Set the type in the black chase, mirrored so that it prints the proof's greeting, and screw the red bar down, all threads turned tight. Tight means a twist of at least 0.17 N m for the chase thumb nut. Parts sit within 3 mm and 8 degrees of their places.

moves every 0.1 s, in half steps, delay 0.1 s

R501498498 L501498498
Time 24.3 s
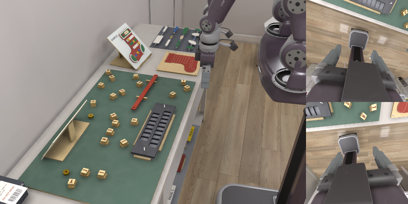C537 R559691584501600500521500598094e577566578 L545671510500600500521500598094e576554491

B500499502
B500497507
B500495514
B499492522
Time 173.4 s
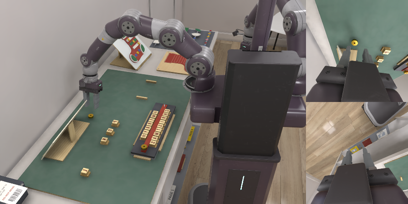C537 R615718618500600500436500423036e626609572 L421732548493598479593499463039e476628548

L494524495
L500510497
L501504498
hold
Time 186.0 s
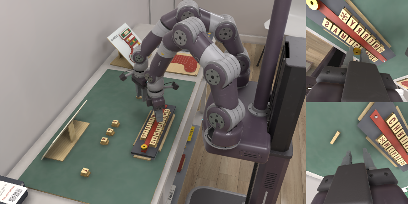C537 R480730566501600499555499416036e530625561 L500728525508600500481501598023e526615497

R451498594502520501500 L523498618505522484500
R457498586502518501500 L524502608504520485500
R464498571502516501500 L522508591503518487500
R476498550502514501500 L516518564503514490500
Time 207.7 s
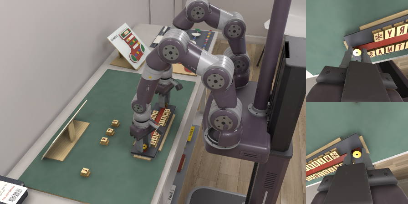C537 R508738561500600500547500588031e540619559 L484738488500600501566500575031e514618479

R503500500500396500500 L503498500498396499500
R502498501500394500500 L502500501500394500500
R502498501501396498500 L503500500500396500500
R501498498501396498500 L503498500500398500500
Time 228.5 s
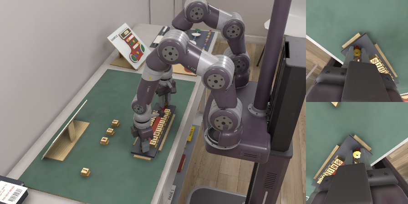C537 R508739561500600501583499555023e539619559 L484739488500600501461500592022e513619479

R500498500500502500509 L501498498502502501509
hold
hold
R503496500 L502496501
R503490500 L502490501
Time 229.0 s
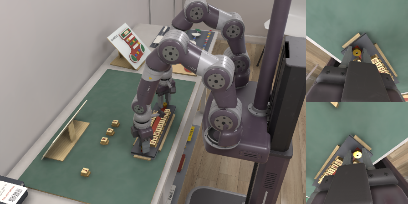C537 R508739561500600501584499555032e539619559 L484739488500600501461499592031e513619479

R503474502 L501474498
R505454507500502500500 L501452493
R508436516500508500528 L498436483500494500528
R513428531500514500500 L494430469498488499500
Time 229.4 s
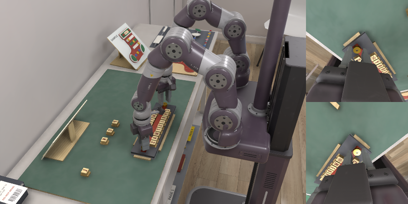C537 R508734562500600500584499554032e543616559 L484733487500600501462499592031e517615478

R516436544500518500500 L487434459498484499500
R516454551500520500500 L485452452498480499500
R514472547500518500500 L486472453499482502500
R513488536501514498500 L489488463499486502500
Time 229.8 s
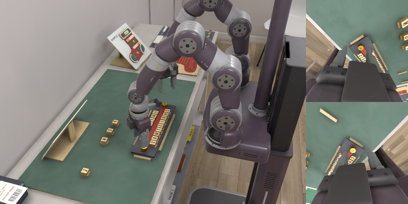C537 R511721570500600500590500544060e553609562 L482720479500600501451499587059e524609472

R510496523501508498500 L493496477498492499500
R504498511 L497498490498496499500
R502498504500502500500 L500498497
hold
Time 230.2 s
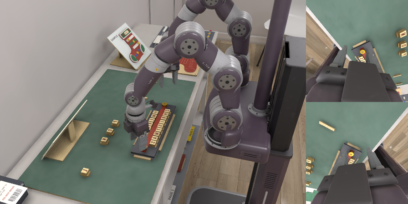C537 R513719575500600500593500538060e555608564 L480719473500600500445500584059e524608469

R503500500
hold
hold
hold
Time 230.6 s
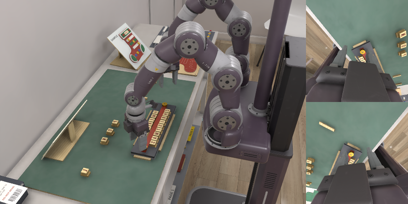C537 R513719575500600500593500537060e555608564 L480719473500600500445500584059e524608469

hold
hold
hold
hold
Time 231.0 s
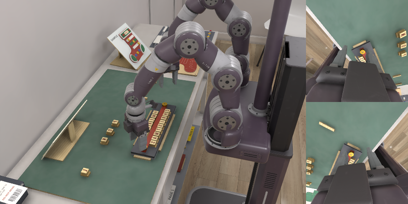C537 R513719575500600500593500537060e555608564 L480719473500600500445500584059e524608469

done
